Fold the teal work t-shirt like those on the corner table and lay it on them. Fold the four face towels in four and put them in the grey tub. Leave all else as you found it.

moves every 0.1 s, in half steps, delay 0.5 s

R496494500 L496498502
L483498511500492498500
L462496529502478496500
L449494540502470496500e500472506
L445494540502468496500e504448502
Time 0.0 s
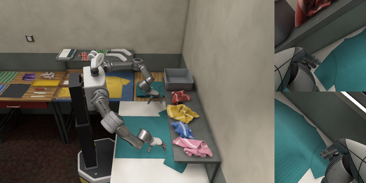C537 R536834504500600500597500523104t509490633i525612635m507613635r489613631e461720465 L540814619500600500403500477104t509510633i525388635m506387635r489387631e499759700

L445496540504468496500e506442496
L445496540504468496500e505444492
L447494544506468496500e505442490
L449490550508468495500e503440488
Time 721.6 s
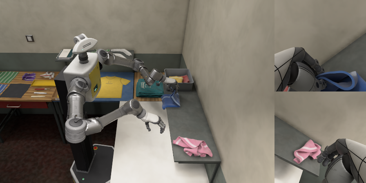C537 R528746475518598497597482485059t512513634i524588636m506589635r489589631e421696427 L578765596529596500404529502001t518455633i526438636m505438637r489447632e499747675

L530486502499500516500t503471486
L528490504499500514500t503471486
L528490502499500514500t503471486
L528492502501500516500t503471486
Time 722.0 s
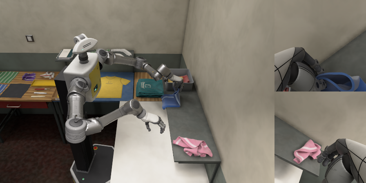C537 R528746474517598497597482485059t512513634i524588636m506589635r489589631e421696427 L585761596513599499401513504001t518456633i526439636m505438637r489447632e505739670

L528492502501500516500t503470486
L530492502501500514500t503470486
L528492502501500514500t503470485
L522492502501500510500t503470485
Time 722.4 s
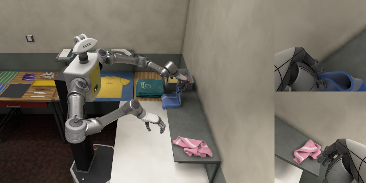C537 R528746474517598497597482485059t512513634i524588636m506589635r489589631e421696427 L592759596500600500400500504001t518456634i526439636m505439636r489447632e509732664

L516494503498500506500t503470485
L512494503t503470485
L512496503500500502500t503470485
L512496505500500504500t503470485
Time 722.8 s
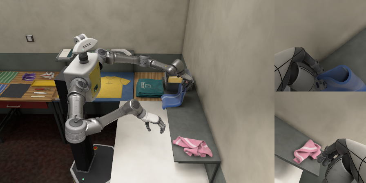C537 R528746474517598497597482485059t512513634i524588636m506589635r489589631e421696427 L598757596487599501401487504001t517456634i526439636m505439636r489447632e513725656

L512496503500500504500t503470485
L512496501500500504500t503470485
L514494503500500504500t503470485
L514494503500500504500t503470485
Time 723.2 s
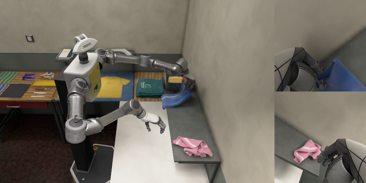C537 R528746474517598497597482485059t512513634i524588636m506589635r489589631e421696427 L602757595482598500402482504001t517456634i526439636m505439636r489447632e515721649

L512494503500500502500t504470485
Lt504470485
L498498504500500500500t504470485
L496498504t504470485
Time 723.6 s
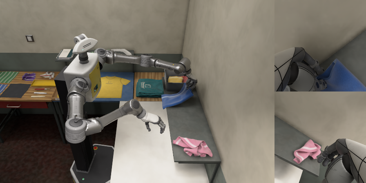C537 R528746474517598497597482485059t512513634i524588636m506589635r489589631e421696427 L606756595478598501403478504001t517456634i526440636m505439636r489447632e516718644

Lt504470485
Lt504470485
Lt504470485
Lt504470485
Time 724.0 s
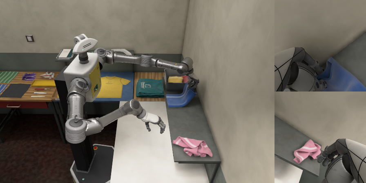C537 R528746474517598497597482485059t512513634i524588636m506589635r489589631e421696427 L608756595476597501403476504001t517456634i526440636m505439636r489447632e517715638

Lt504470485
Lt504470485
Lt504470485
Lt504470485
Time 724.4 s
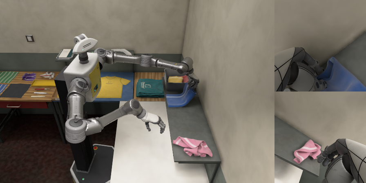C537 R528746474517598497597482485059t512513634i524588636m506589635r489589631e421696427 L608756595476597501403476504001t517456634i526440636m505439636r489447632e517714638

Lt504470485
Lt504470485
Lt504470485
Lt504470485
Lt504470485
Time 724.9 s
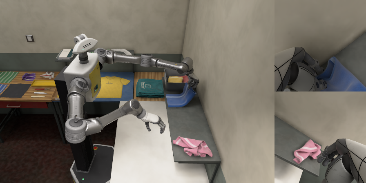C537 R528746474517598497597482485059t512513634i524588636m506589635r489589631e421696427 L608756595476597501403476504001t517456634i526440636m505439636r489447632e517714638

Lt504470485
Lt504470485
L494498502t504470485
L488502503500500494500t504470485
L478504504499500490500t504470485
L472506506499500488500t504470485
L472504506499500486500t504470485
L472506504499500486500t503470485
L474506502499502488500t503470485e488522535
L474506502499502488500t503470485e490520531
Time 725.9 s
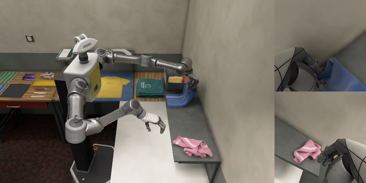C537 R528746474517598497597482485059t512513634i524588636m506589635r489589631e421696427 L607756595479598501402479504001t517456634i526440636m505439636r489447632e517716640

L474506502499500488500t503470485e486524529
L474508504499500486500t503470485e488524527
L474510504499500486500t503470486
L474510504499500486500t503470486
